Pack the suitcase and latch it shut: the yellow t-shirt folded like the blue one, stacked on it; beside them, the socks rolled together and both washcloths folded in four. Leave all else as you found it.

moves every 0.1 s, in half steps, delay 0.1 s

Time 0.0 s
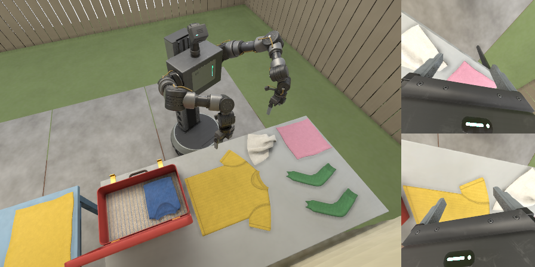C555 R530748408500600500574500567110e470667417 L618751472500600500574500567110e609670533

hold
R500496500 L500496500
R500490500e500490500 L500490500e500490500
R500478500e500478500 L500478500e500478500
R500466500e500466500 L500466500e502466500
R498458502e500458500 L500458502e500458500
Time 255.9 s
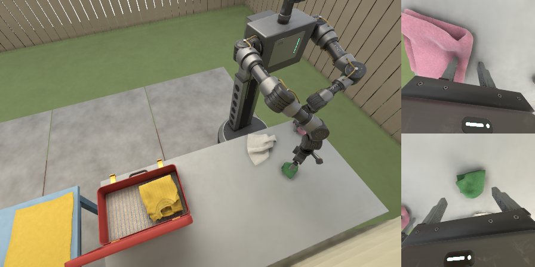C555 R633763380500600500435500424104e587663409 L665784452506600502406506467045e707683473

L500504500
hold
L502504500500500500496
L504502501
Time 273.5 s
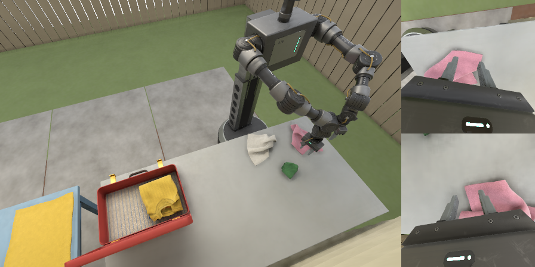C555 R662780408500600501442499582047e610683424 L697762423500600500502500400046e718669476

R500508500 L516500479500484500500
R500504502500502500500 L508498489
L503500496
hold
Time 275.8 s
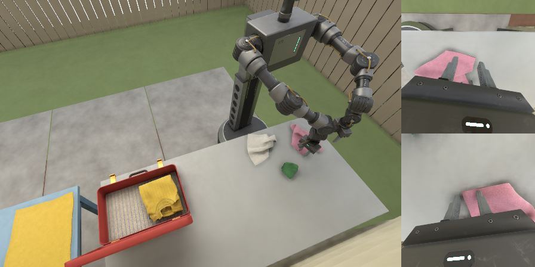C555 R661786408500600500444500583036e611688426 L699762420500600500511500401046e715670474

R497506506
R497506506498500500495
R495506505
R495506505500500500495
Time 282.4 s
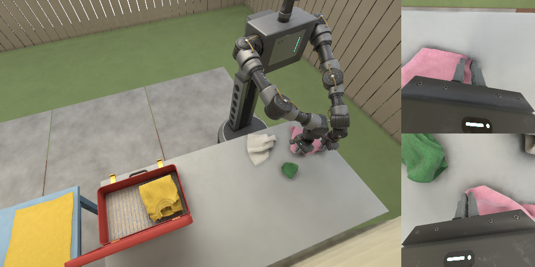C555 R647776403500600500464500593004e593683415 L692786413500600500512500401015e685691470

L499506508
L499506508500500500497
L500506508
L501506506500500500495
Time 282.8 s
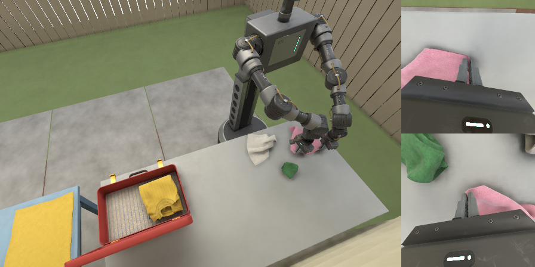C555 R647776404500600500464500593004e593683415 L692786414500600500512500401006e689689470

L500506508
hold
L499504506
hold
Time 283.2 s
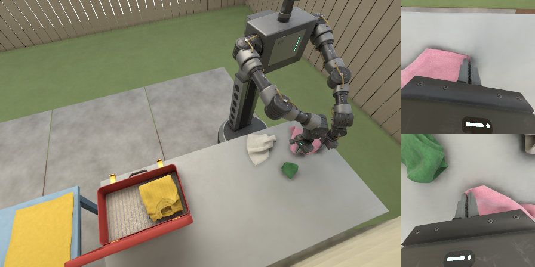C555 R647776403500600500464500593004e593683415 L692786415500600499512499401002e692688470

hold
hold
L500506502
hold
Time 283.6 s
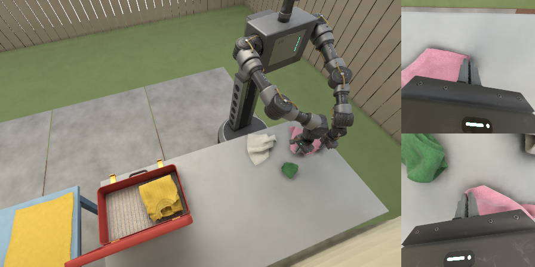C555 R647776403500600500464500593004e593683415 L692786415500600500512500401002e692688471

hold
hold
hold
R502498500 L503496505
R504492501500502500500 L507484507502498500500
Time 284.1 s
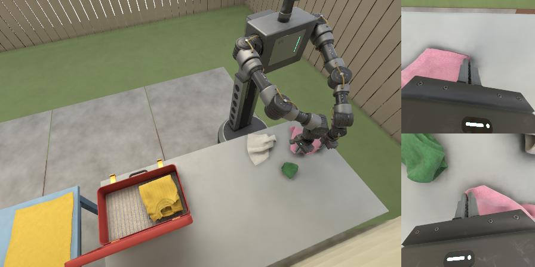C555 R647776404500600500464500593004e593683415 L692786415500600500512500401002e692689471

R506484501 L513468508500494500500
R507476503500504500500 L516454511500492500500
R507468505 L516440513500492500500
R509462508500504500500e505468495 L515434519502492500500
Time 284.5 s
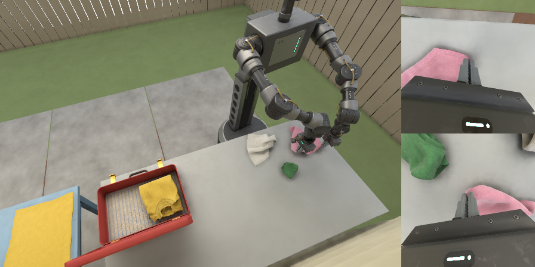C555 R648772404500600500466500594004e593680414 L695778418500600500517500401002e704682472

R507458507e505456493 L515432519502490500500
R507454507502504500500e505450493 L515432519500490500500e555450512
R504450513e503448493 L512434523500490500500e550438515
R501446516e501442494 L511432527502492502500e546430515
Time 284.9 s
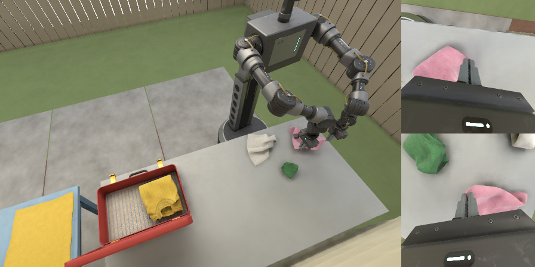C555 R649764405500600500468500595004e594673413 L697765421501600500522499402002e713675474

R500440520e499434494 L509434530502492502500e540434514
R500436524e501430496 L509434530502492500500e536436515
R497434528e494432497 L504436531500492500500e533436518
R494434529e496426501 L500436533500492500500e529432520
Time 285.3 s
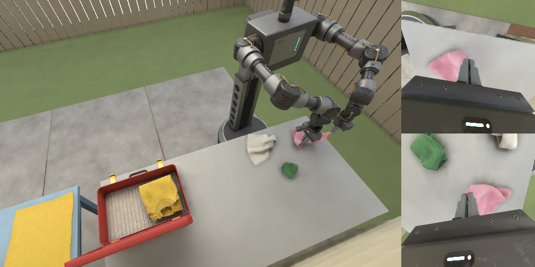C555 R649750410500600500468500595004e593657412 L699750427500600500528500404002e724658478

R493436529 L496436532502492500500
R491434529 L492434531e517440517
R490438531e491442504 L490436533e513438519
R490438531e492434509 L488438532e514442521
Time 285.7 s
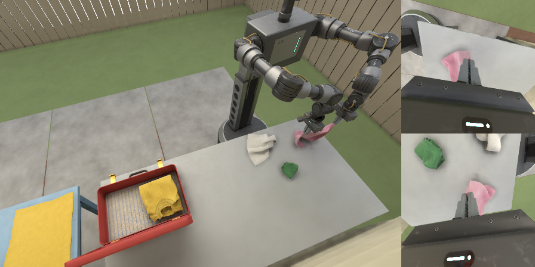C555 R648737416500600500468500595004e591644412 L698737434500600500531500405002e728645482

R487440534 L489440535e514452521
R487440536 L489440537e512448523
R489446535 L487446534e504442521
R490452531e492456511 L491454529e502450521
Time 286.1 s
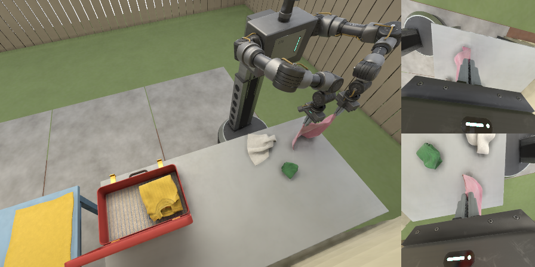C555 R646727422500600500468500595004e589636413 L696727440500600500531500405002e730637485

R492464523e495456513 L492464523
R493474517e498464512 L495476517
R496486509 L498488510
L500496502
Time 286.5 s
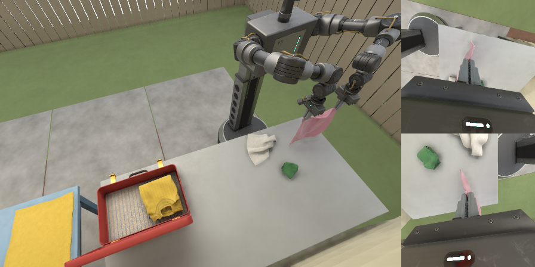C555 R644720427500600500468500595004e588628415 L694720445500600500531500405002e730629489

hold
hold
hold
hold
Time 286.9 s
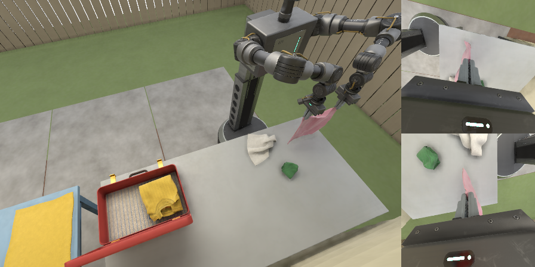C555 R644719427500600501468499595004e588627415 L694720444500600501531501405002e730629489

hold
hold
hold
R500500500
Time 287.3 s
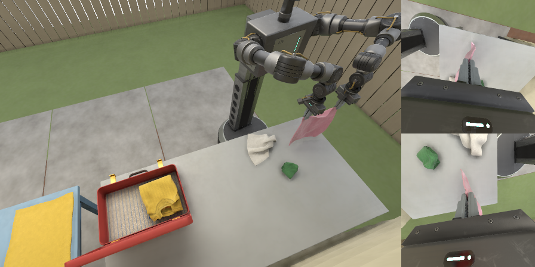C555 R644719427500600501468499595004e588627415 L694720444500600501531501405002e730629489

hold
hold
hold
hold
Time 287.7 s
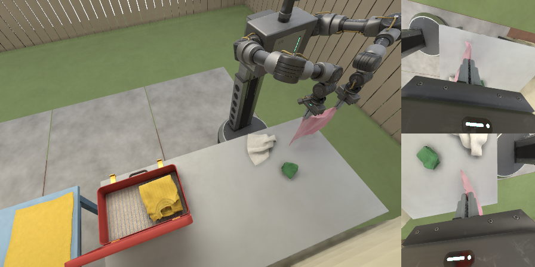C555 R644719427500600501468499595004e588627415 L694720444500600501531501405002e730629489

hold
hold
hold
hold
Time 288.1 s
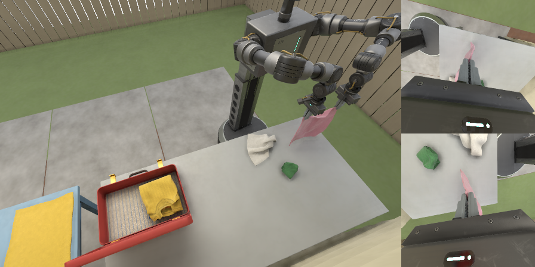C555 R644719427500600501468499595004e588627415 L694720444500600501531501405002e730629489

hold
hold
hold
hold
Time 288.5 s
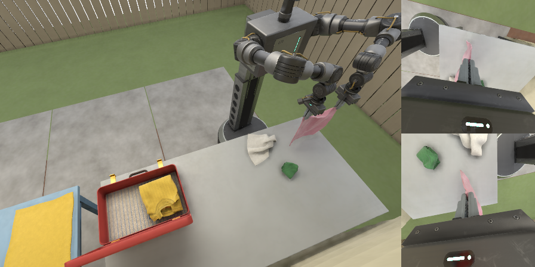C555 R644719427500600501468499595004e588627415 L694720444500600501531501405002e730629489

hold
hold
hold
hold
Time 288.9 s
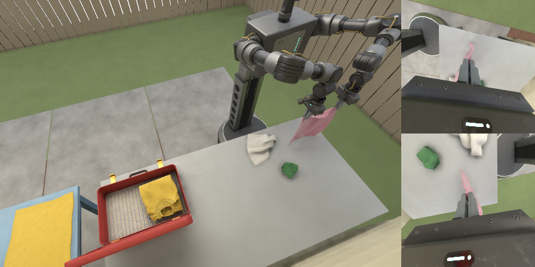C555 R644719427500600501468499595004e588627415 L694720444500600501531501405002e730629489

hold
hold
hold
hold
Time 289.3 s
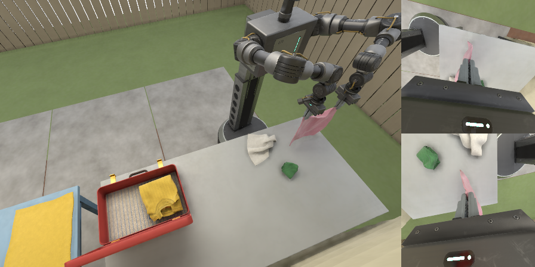C555 R644719427500600501468499595004e588627415 L694720444500600501531501405002e730629489

hold
hold
hold
hold
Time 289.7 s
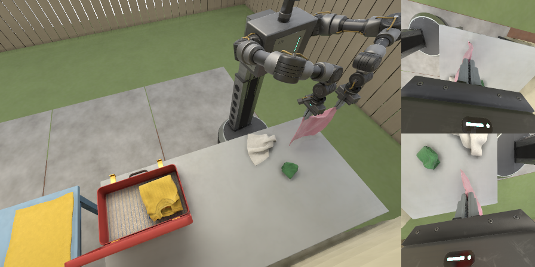C555 R644719427500600501468499595004e588627415 L694720444500600501531501405002e730629489

hold
hold
hold
hold
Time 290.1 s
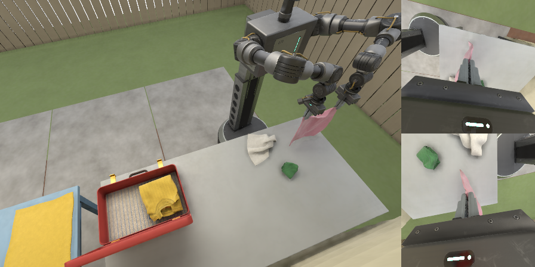C555 R644719427500600501468499595004e588627415 L694720444500600501531501405002e730629489

hold
hold
hold
hold
